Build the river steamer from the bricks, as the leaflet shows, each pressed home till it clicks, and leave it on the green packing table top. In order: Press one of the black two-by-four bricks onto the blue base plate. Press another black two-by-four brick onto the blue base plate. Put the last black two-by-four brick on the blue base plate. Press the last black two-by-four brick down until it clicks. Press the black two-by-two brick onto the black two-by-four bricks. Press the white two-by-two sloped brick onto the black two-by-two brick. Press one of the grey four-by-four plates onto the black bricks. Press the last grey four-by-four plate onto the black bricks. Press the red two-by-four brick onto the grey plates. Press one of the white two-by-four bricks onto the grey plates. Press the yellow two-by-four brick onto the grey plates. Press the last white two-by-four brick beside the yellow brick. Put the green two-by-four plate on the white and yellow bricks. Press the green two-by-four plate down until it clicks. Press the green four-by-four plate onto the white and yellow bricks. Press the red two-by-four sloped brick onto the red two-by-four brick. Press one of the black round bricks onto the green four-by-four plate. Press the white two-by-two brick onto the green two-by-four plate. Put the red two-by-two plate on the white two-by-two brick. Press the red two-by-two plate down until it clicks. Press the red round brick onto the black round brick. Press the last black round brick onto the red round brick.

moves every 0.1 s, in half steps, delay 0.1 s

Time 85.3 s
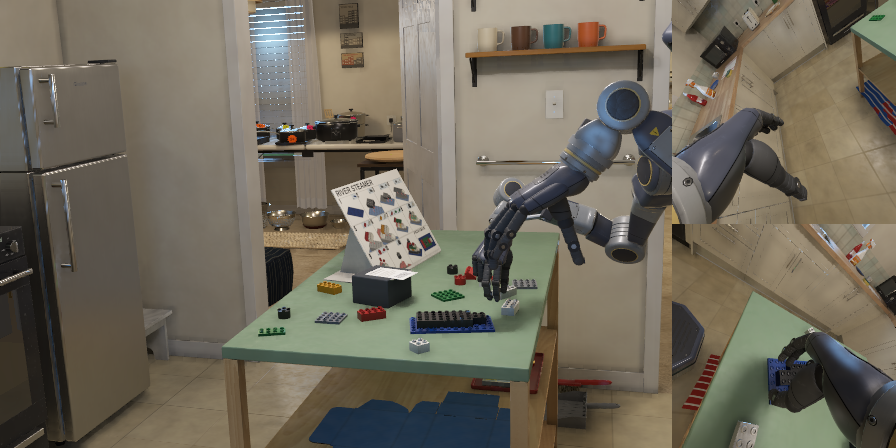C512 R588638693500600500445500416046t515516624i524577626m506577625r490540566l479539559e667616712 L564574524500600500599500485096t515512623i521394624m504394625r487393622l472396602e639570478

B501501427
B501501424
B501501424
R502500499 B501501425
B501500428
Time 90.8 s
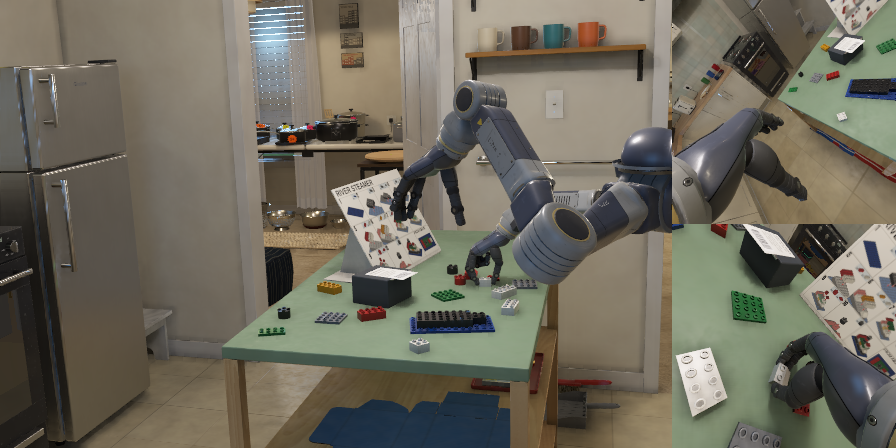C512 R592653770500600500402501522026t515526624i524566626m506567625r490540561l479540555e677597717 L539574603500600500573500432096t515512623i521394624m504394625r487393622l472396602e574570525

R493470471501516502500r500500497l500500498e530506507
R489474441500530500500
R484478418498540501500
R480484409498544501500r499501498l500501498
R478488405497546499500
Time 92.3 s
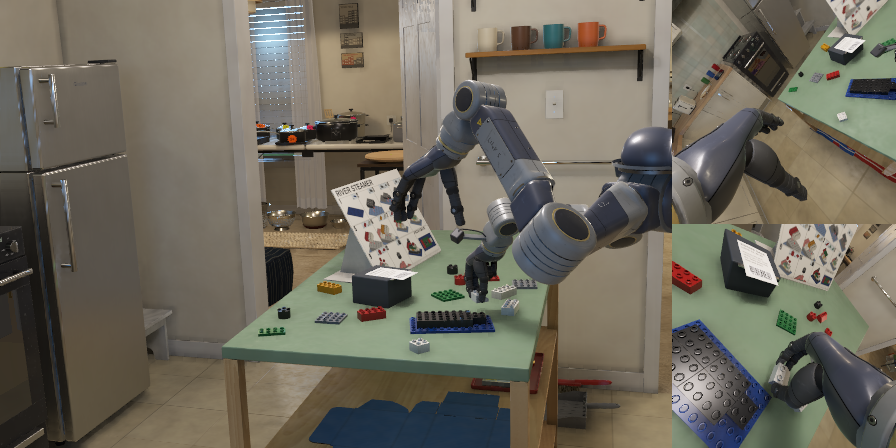C512 R576644704499600500482499598025t515526624i524566626m506567625r490543556l478542551e658604702 L539574603500600500573500432096t515512623i521394624m504394625r487393622l472396602e574570525

R484498427499538498500
R492504453500524500500
R499510484
R503510501
hold
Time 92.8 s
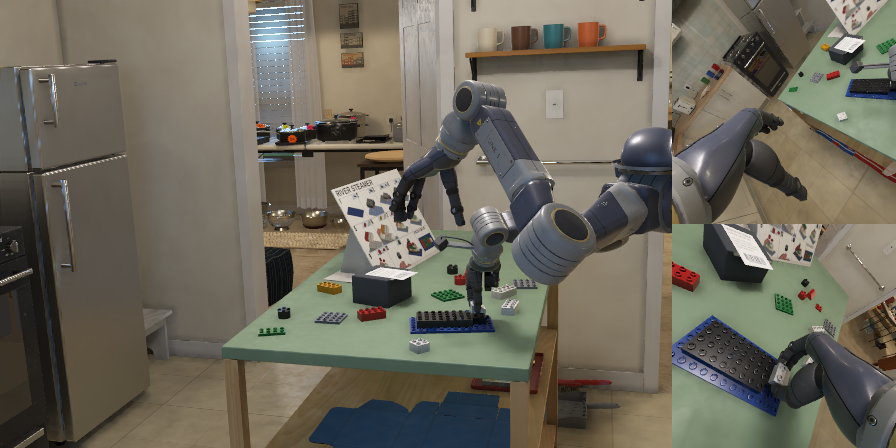C512 R573645690500600501505499600025t515526624i524566626m506567625r490543556l478542551e645603689 L539574603500600500573500432096t515512623i521394624m504394625r487393622l472396602e574570525

hold
Ri498483494m500487495
hold
R503500498498504501500
R503502498498506501500
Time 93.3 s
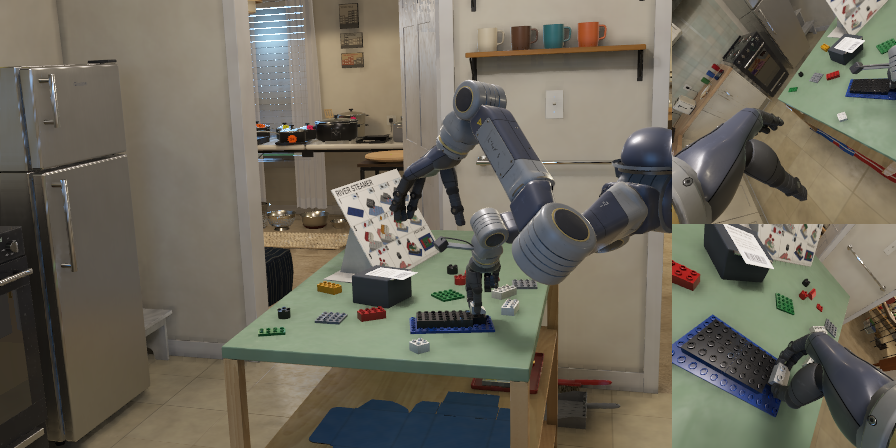C512 R573645690500600500505500600025t515526624i524566625m506567625r490543556l478542551e645603689 L539574603500600500573500432096t515512623i521394624m504394625r487393622l472396602e574570525

R503504498500504500500
R504506500
hold
hold
R503498501
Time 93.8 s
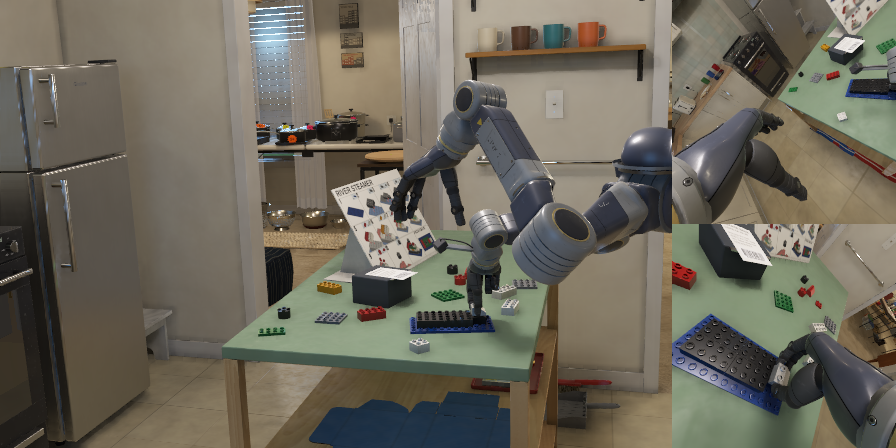C512 R573646690500600500508500600025t515526624i524566625m506567625r490543556l478542551e645603688 L539574603500600500573500432096t515512623i521394624m504394625r487393622l472396602e574570525

R503496501
R503496501500504500500
R504496502500506500500
R503500501
R503506501
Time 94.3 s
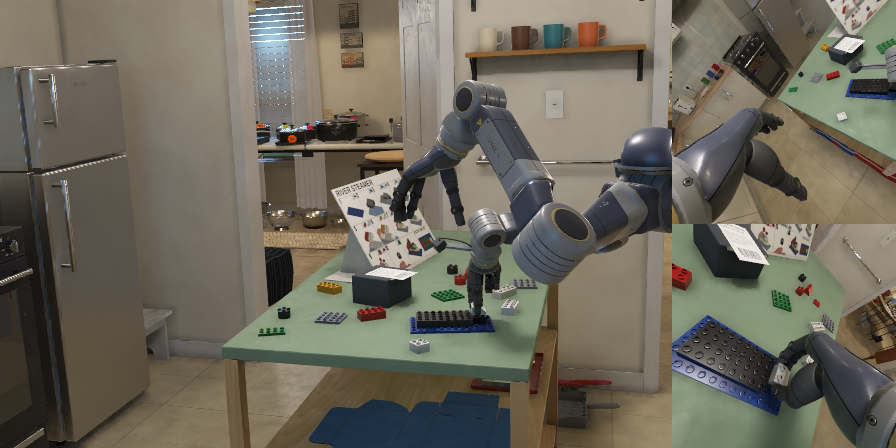C512 R573646690500600500510500599025t515526624i524566625m506567625r490543556l478542551e645603688 L539574603500600500573500432096t515512623i521394624m504394625r487393622l472396602e574570525

R504512500
R504516500
R503522501
R503526501
R504524500
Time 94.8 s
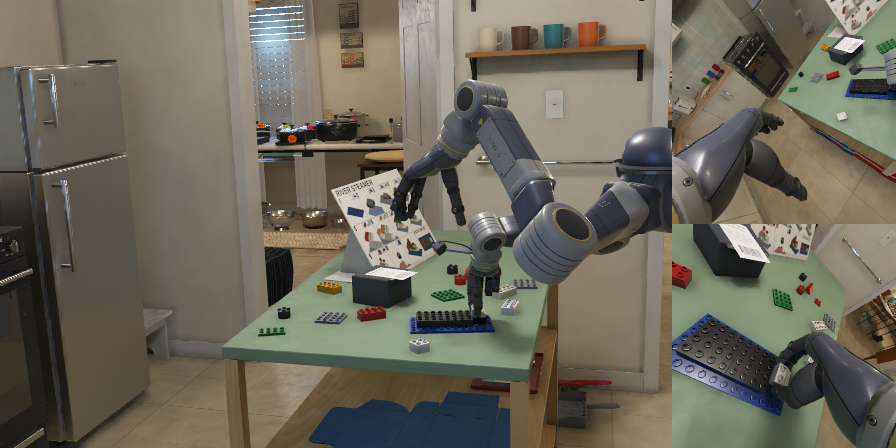C512 R573648690499600501510500599025t514525624i524565625m506566625r490543556l478542551e645603687 L539574603500600500573500432096t515512623i521394624m504394625r487393622l472396602e574570525

R504524500
hold
hold
R504510500t503524493i498488497m499490497
R504500500t501508498i499496499m500496499e498494504
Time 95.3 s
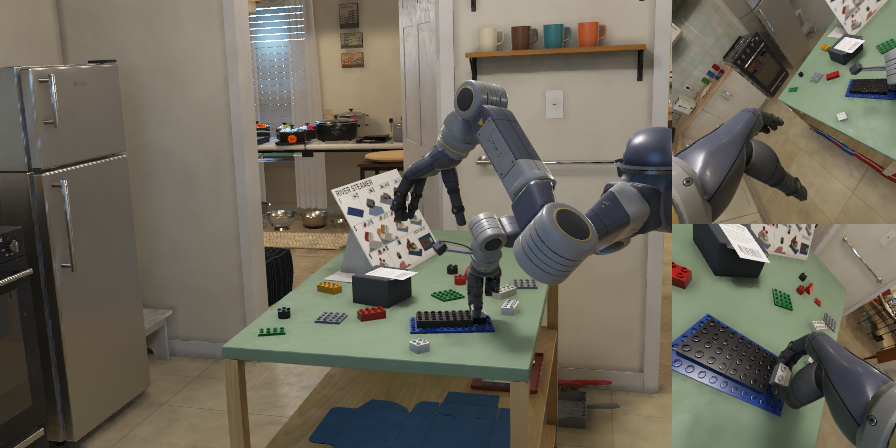C512 R573648690499600501510500599025t514525624i524565625m506566625r490543556l478542551e645604687 L539574603500600500573500432096t515512623i521394624m504394625r487393622l472396602e574570525

R504500500t500499500i500501500m500501500
R504496500t500498500i500502500m500502500
R504472500t500497500i500503500m500503500
R504452500t500497500i500504500m500504500
R503464498t500497500
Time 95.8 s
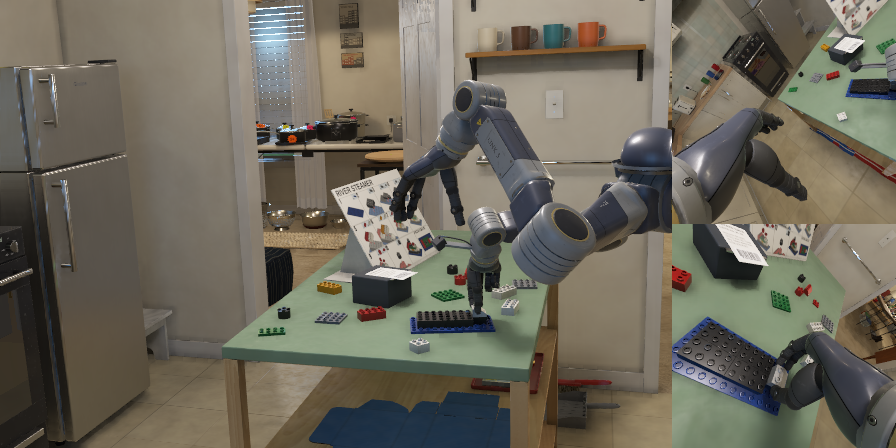C512 R573643690500600500510500599032t514522624i524568625m506569625r490543556l478542551e644602688 L539574603500600500573500432096t515512623i521394624m504394625r487393622l472396602e574570525

R502488499t500499500i500503500r500499502l500500502
Ri500502500m500501500r500498506l501498505
Rt501501500m500501500r500499505l501497505
Ri500501500r500499503l500499502
Rt500497501i499505501m500496498r500500502
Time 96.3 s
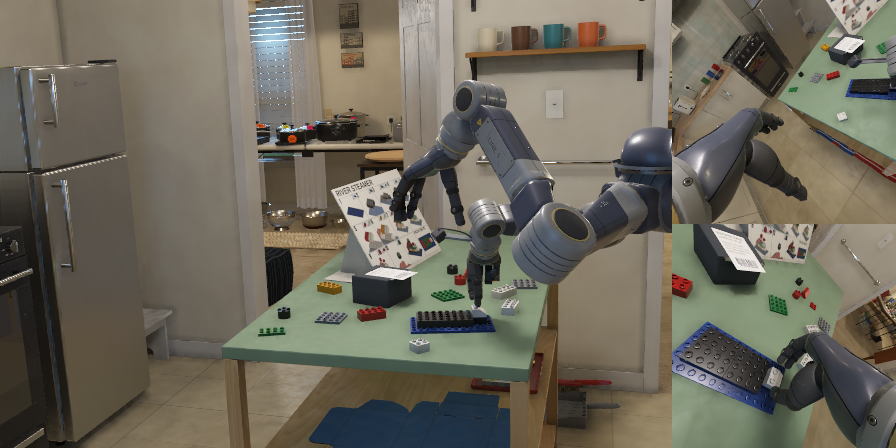C512 R573641690500600500510500599037t515520624i524572625m506572625r490541561l479540556e644600688 L539574603500600500573500432096t515512623i521394624m504394625r487393622l472396602e574570525

Rt500487502i497516502m499483487r500500502l500501500
Rt500475501i496523501m499473469r500499503l500500501
Rt501472498i495524498m500476460r500499503l501499503
Rt501479497i494519497m501487466r500499503
Rt500489497i495511497r500500502l501499503
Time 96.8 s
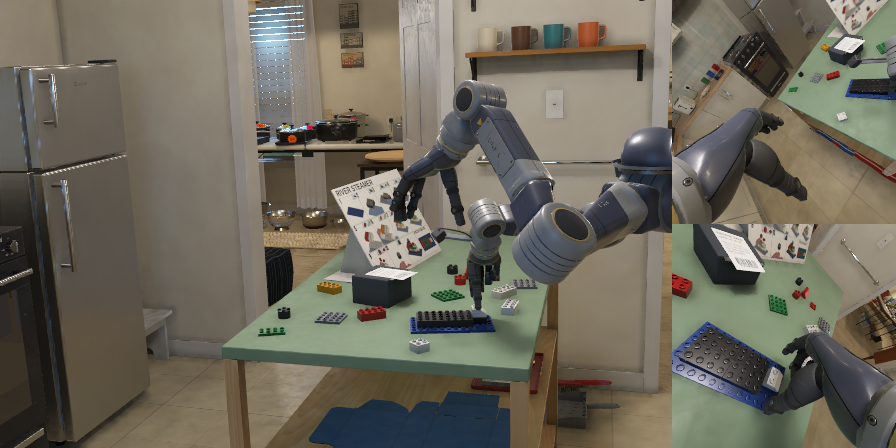C512 R573641690500600500510500599061t515495625i519598626m505544589r490540564l478540557e644600688 L539574603500600500573500432096t515512623i521394624m504394625r487393622l472396602e574570525

Rm500499492
Rm500501495
hold
hold
hold
hold
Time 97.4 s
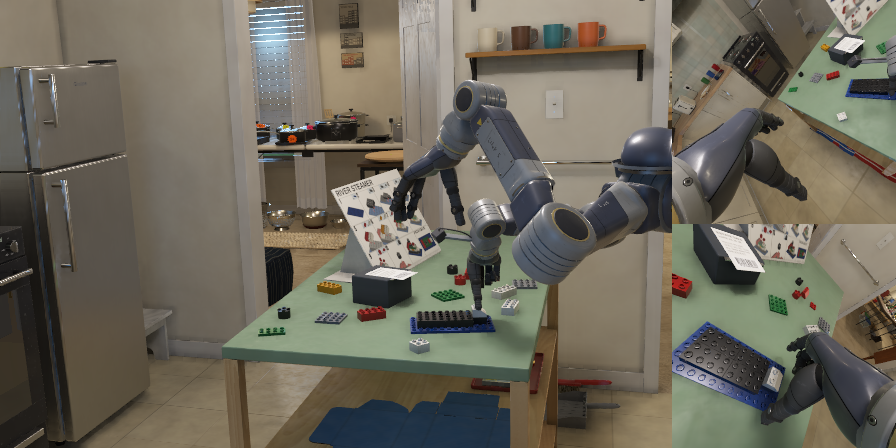C512 R573641690500600500510500599072t515488623i515606624m506544574r490540566l479539559e644600688 L539574603500600500573500432096t515512623i521394624m504394625r487393622l472396602e574570525

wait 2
R516492521500496500500t500513502i500487502
R530488543500488500500t500517502i500483502
R541490564500482500500t500516501i500484501
R549494578500478500500t500511500i500489500e567512564
R554496584500478500500t500511500i500489500
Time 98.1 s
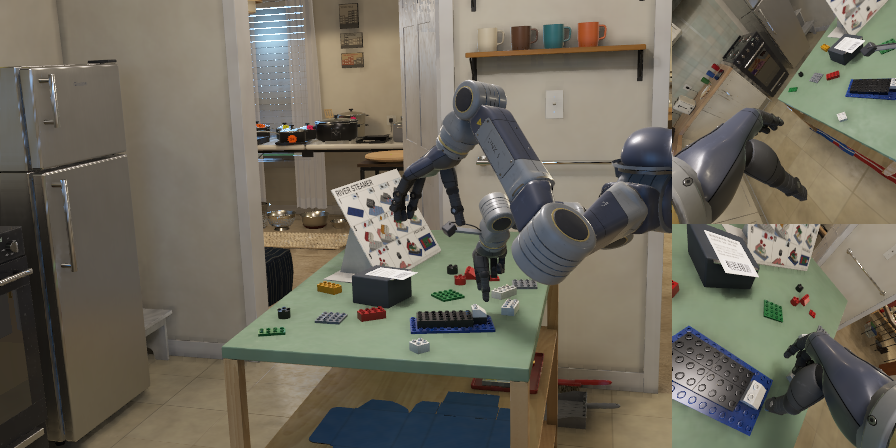C512 R579639701500600500500500600047t515504625i515588626m506544574r490540566l479539559e651603696 L539574603500600500573500432096t515512623i521394624m504394625r487393622l472396602e574570525

R554500584500478500500t500514500i500488500
R553502583500476500500t500512500i500489500
R553502583500478500500t500510500i500495500e581510538
R553506583500478500500t500502500i500495500e582506533
R553506583501478502500t500502500e583506526
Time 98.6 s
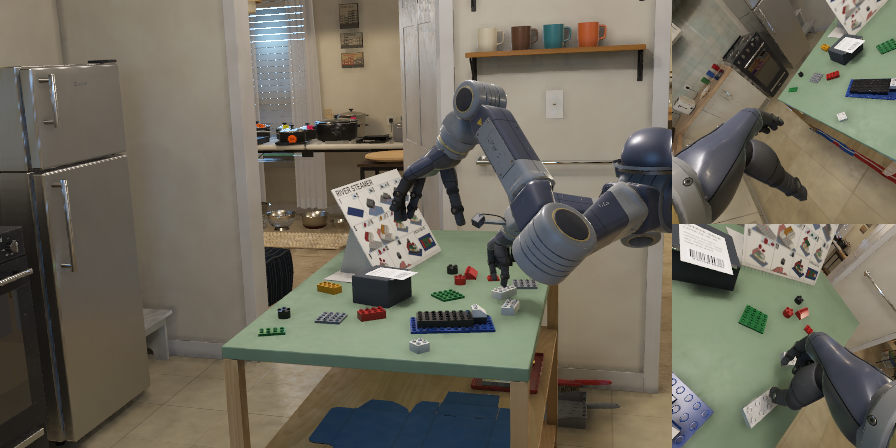C512 R593639725500600500478500598024t515520625i515575626m506544574r490540566l479539559e673606710 L539574603500600500573500432096t515512623i521394624m504394625r487393622l472396602e574570525

R554508584501478502500i500496499e578506519
R553510583500476500500t501511498i501489498m500500498r500500498l500500499e574506512
R553512583500478500500t500503499i500496499m500500499r500501500l500500501e566504508
R553512583501478502500t501508499i501492499m500500498r500500498l500500499e563500505
R553516583501478502500t500496501i499506501m500500501r500500501l500500501e556498502
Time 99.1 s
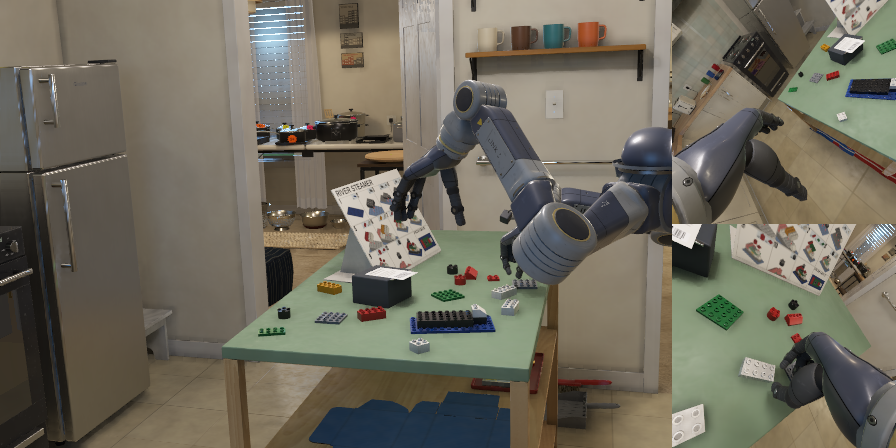C512 R607642748500600500457500590013t515526624i516566624m506543573r490540565l479539559e694608715 L539574603500600500573500432096t515512623i521394624m504394625r487393622l472396602e574570525

R550518579500478500500e546496502
R540520562500482500500i499506501m500500502e531498500
R527518542501488502500e519500500
R514510522501494502500
hold
